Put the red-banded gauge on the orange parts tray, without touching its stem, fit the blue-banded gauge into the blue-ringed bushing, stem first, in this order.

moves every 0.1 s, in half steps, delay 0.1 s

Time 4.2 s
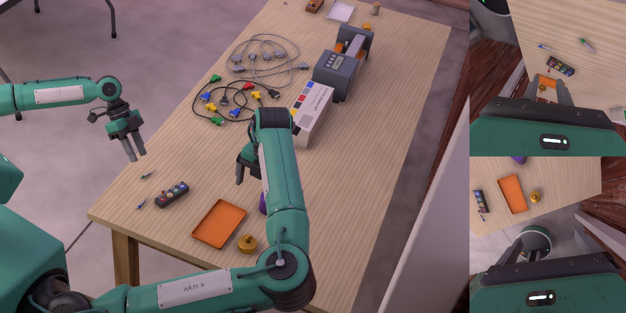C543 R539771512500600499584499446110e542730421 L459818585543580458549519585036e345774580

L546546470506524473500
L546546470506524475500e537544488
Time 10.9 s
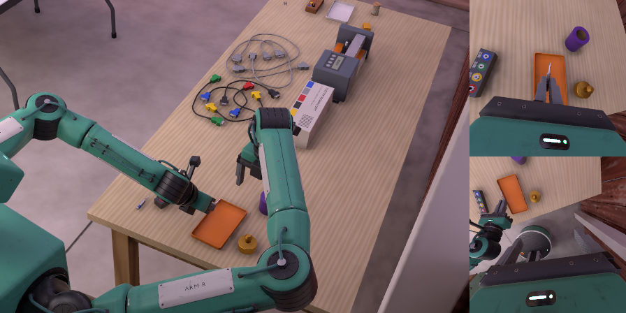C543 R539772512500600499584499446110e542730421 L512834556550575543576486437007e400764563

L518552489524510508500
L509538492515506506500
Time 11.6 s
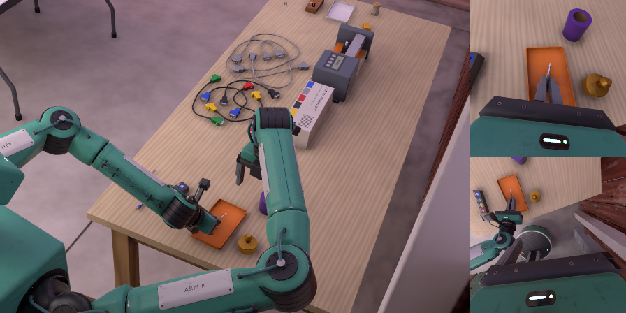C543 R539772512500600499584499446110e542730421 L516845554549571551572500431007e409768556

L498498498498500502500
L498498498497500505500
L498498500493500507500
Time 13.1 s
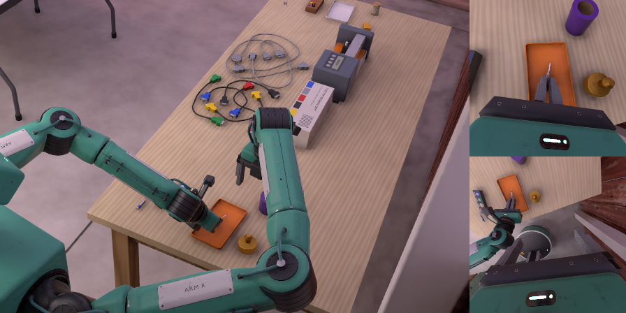C543 R539772512500600499584499446110e542730421 L516846554543578545572500431007e409769555

L498506500
L498506500
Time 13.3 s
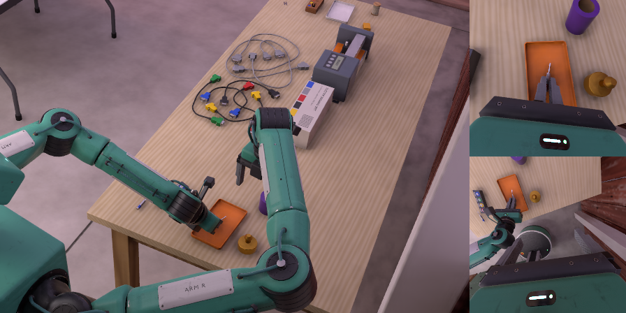C543 R539772512500600499584499446110e542730421 L516848554543578545572500431007e409770555

L498506498
L498508498
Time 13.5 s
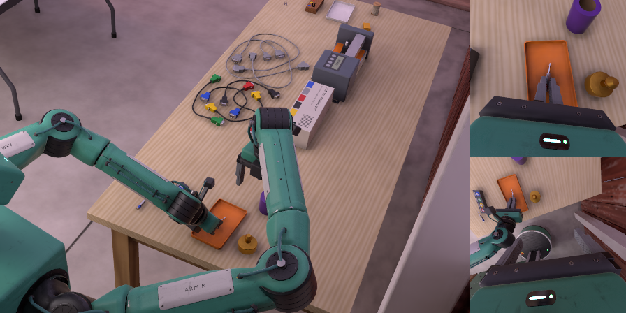C543 R539772512500600499584499446110e542730421 L516848554543578545572500431007e410770555

L498498498
hold
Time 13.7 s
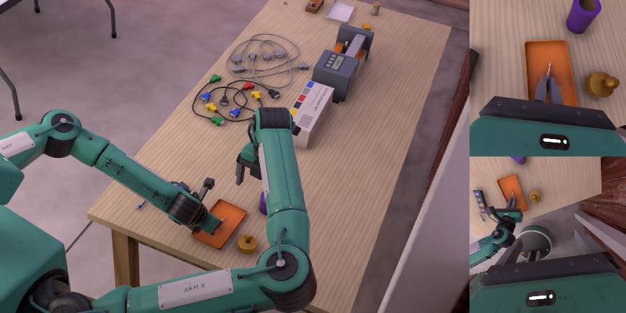C543 R539771512500600499584499446110e542730421 L516848554543578545572500431007e410770555

L498498500
hold
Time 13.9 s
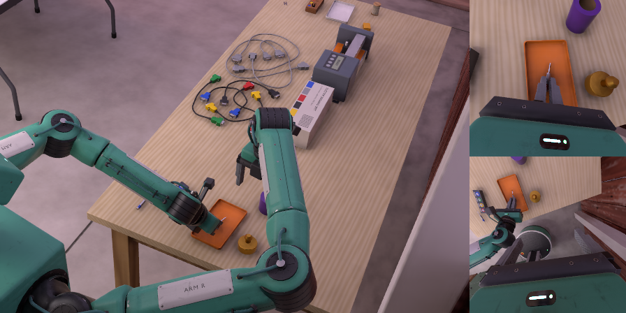C543 R539772512500600499584499446110e542730421 L516848554543578545572500431007e410770555

hold
hold
L496498499500500500515
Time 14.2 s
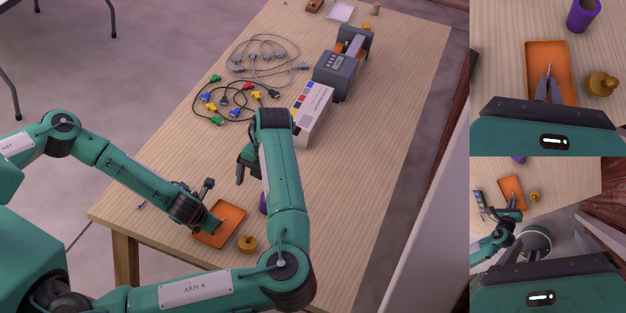C543 R539772512500600499584499446110e542730421 L516848554543578545572500431007e410770555

L496496499
hold
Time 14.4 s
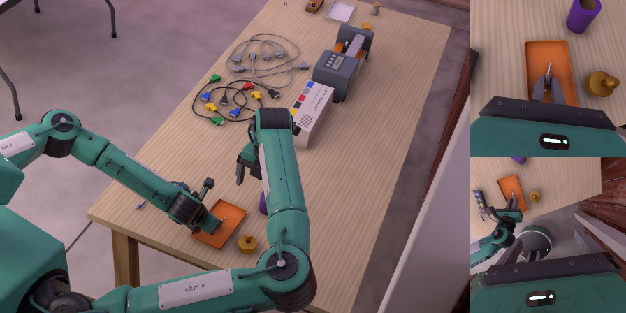C543 R539772512500600499584499446110e542730421 L516849554543578545572500431022e410770555

hold
hold
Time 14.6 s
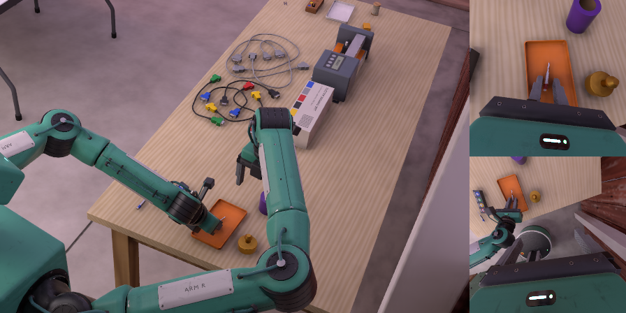C543 R539772512500600499584499446110e542730421 L516848554543578545572500431022e409770555

hold
L496482501500500500508
L490464502
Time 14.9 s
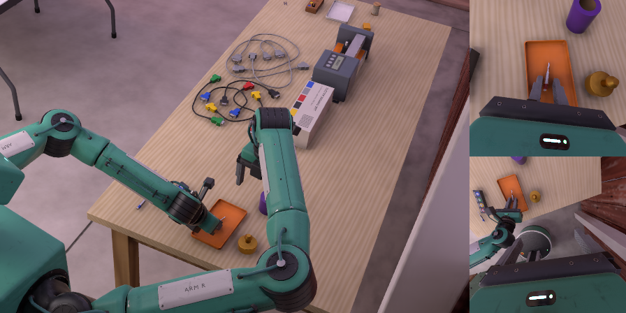C543 R539772512500600499584499446110e542730421 L516848554543578545572500431023e409770555

L477442506504498499500
L457432511506494497500
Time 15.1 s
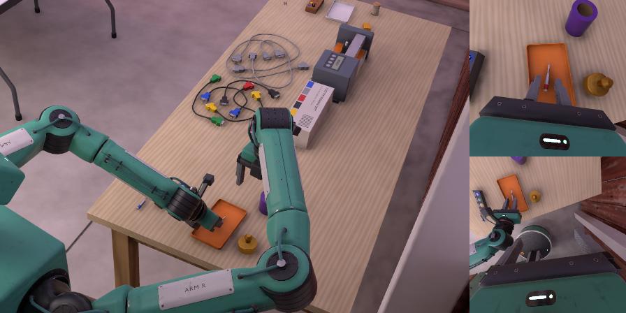C543 R539772512500600499584499446110e542730421 L515844554543578545572500431030e409768556

L432446517509488494500
L409468525513484492500
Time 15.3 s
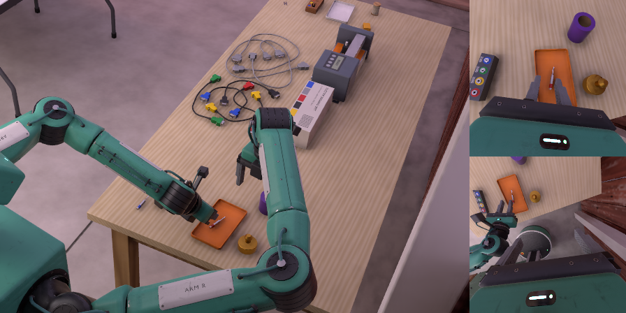C543 R539772512500600499584499446110e542730421 L510836555543576548574501433030e405763559

L397488529517482491500
L393496530518482489500e447484533
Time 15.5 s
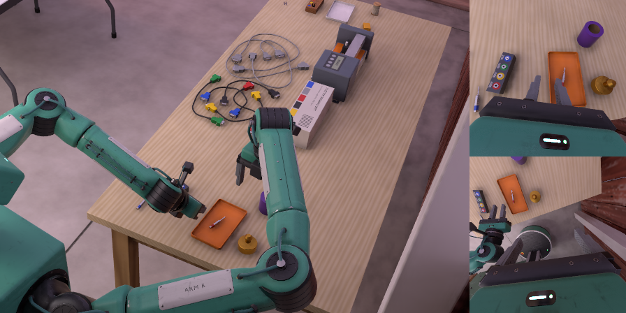C543 R539772512500600499584499446110e542730421 L500834558542572555578502438030e399760563

L393498530518482489500e446492531
L393498530518482489500e446498529
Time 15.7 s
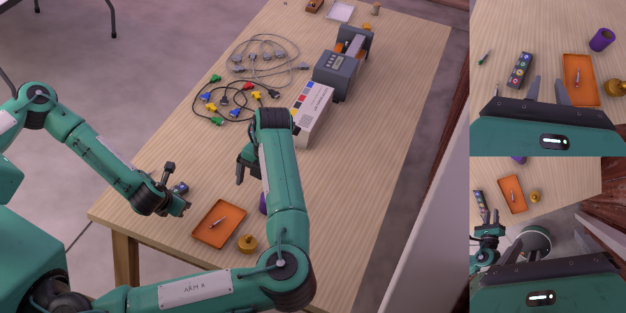C543 R539772512500600499584499446110e542730421 L489834561542566562582502443030e393758567

L393502530518482489500
L397508527516484489500
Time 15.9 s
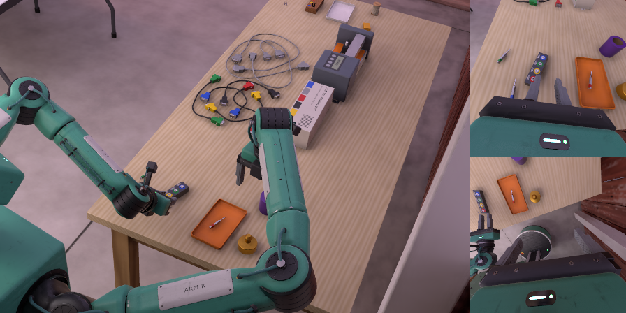C543 R539772512500600499584499446110e542730421 L479834564540561569585502448030e387758570

L407524525515486490500
L424540520511490490500
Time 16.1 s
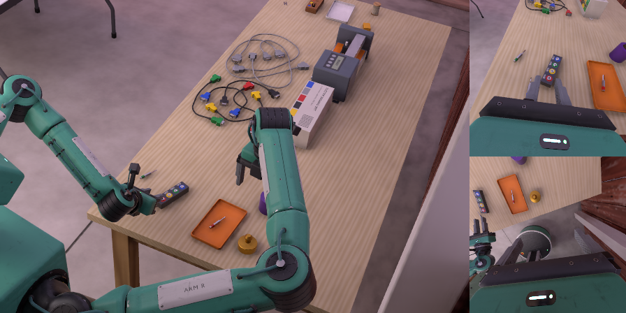C543 R539772512500600499584499446110e542731421 L468835567539555574588501453030e382758573

L449542512507494495500
L471532507506496497500
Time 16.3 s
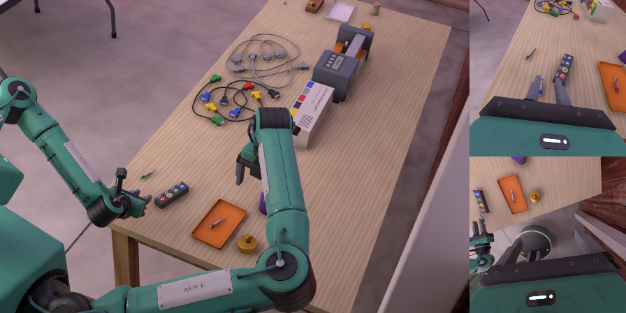C543 R539772512500600499584499446110e542731421 L461839569538551577589500455030e377762575

L486518502
hold
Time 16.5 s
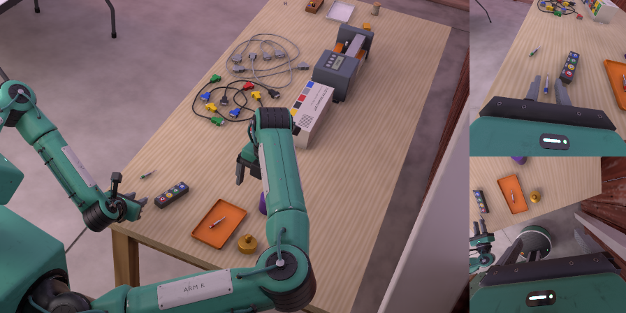C543 R539772512500600499584499446110e542731421 L459843569538550578590500456030e376765575

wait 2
L498498500
hold
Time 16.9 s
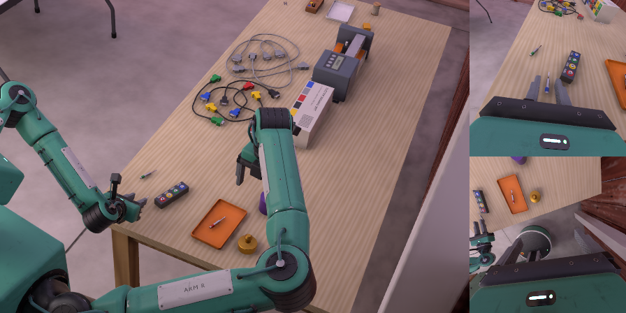C543 R539772512500600499584499446110e542731421 L459843569538550578590500456030e376765575

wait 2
L498506498
L500512498
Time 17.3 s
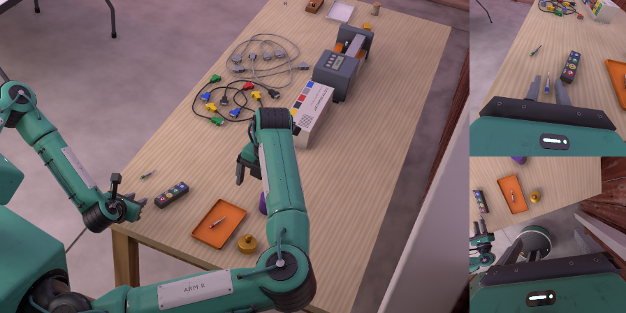C543 R539772512500600499584499446110e542731421 L459843570538550578590500456030e376765575

L500520500500502500500
L502522500
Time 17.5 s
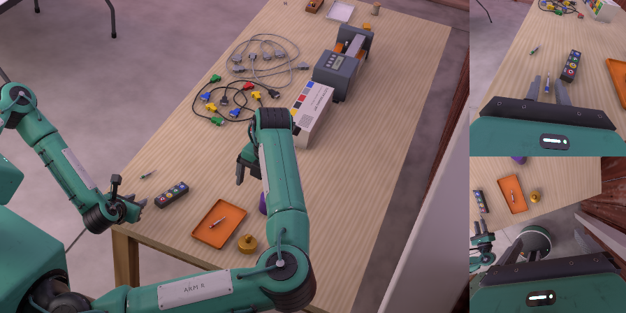C543 R539772512500600499584499446110e542731421 L459844569538550578590500456030e377766575

L500520498
L500512498
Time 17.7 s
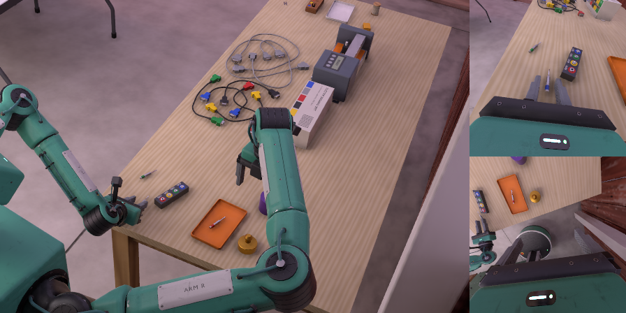C543 R539772512500600499584499446110e542731421 L460847570538550578590500456030e377768575

L500506498
hold
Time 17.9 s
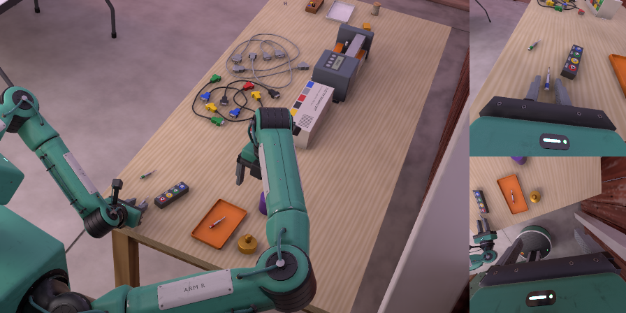C543 R539772512500600499584499446110e542731421 L460848569538550578590500456030e378769574

hold
L498498500500502500470
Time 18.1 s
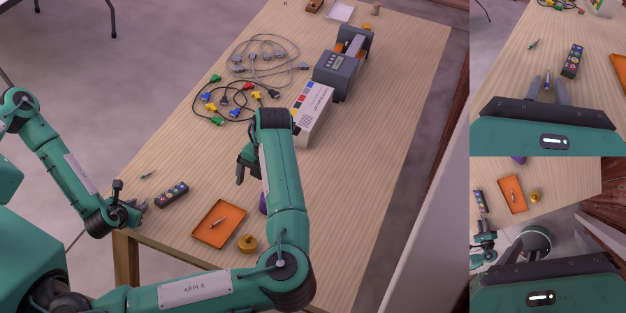C543 R539772512500600499584499446110e542731421 L460849569538550578590500456030e378770574

hold
L496498501500500500500
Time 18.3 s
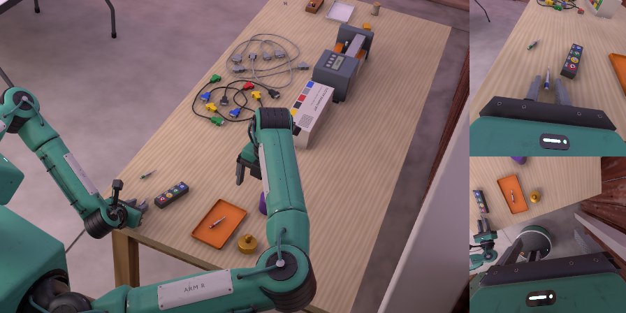C543 R539772512500600499584499446110e542731421 L460849569539550578589501455020e378769574

hold
L498498498
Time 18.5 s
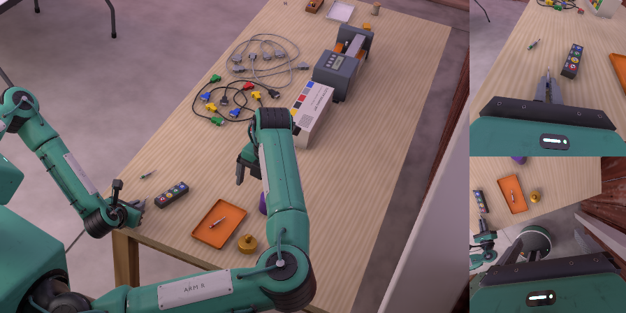C543 R539772512500600499584499446110e542731421 L460849569539550578589501455008e378769574

hold
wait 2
L498482500496500499500
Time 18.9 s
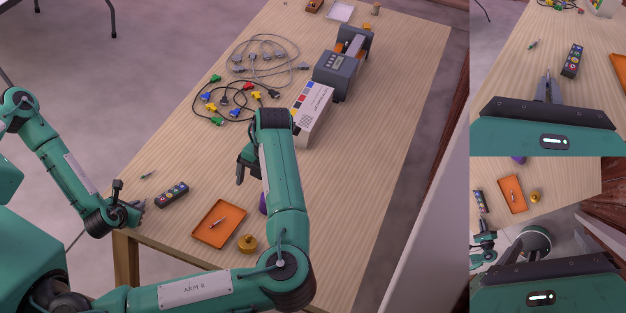C543 R539772512500600499584499446110e542731421 L460849569539550578589501455008e378769574

L498464500491498495500e485476507
L501448504482494491500e473466510
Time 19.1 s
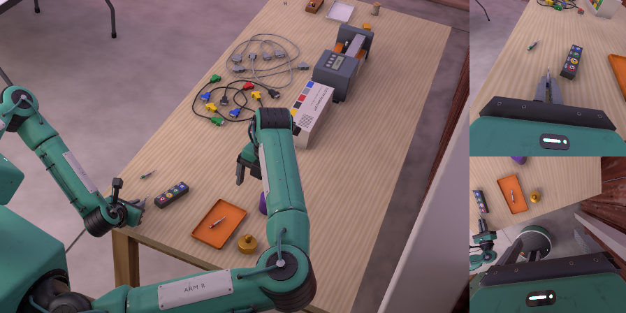C543 R539772512500600499584499446110e542731421 L460847569539551577589499455008e377769575

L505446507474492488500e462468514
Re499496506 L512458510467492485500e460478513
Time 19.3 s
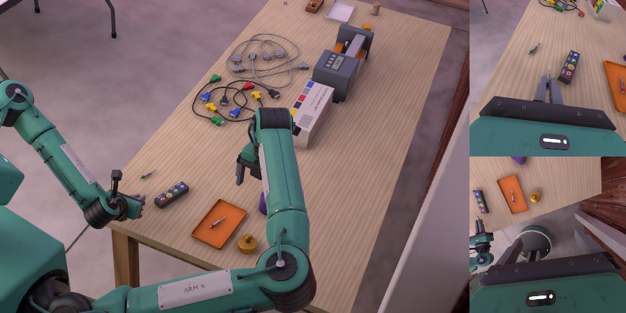C543 R539772512500600499584499446110e542731421 L461841570539555574590493458008e374765576

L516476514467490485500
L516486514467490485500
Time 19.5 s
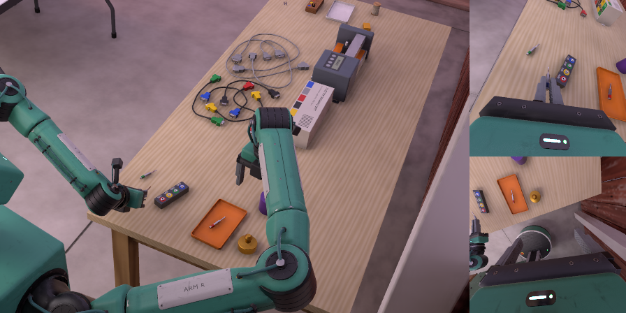C543 R539772512500600499584499446110e542730421 L462838571539562568591483462008e370762577

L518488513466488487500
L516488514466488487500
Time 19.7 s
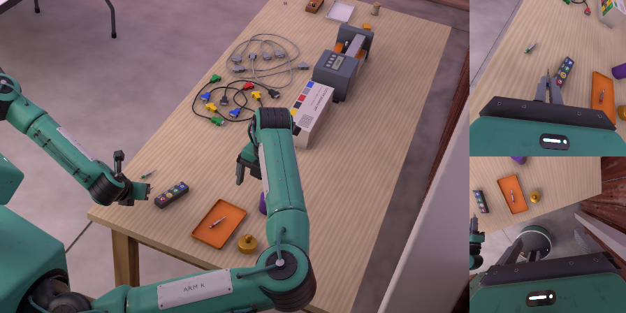C543 R539772512500600499584499446110e542730421 L464836573540568562591475469008e367762578

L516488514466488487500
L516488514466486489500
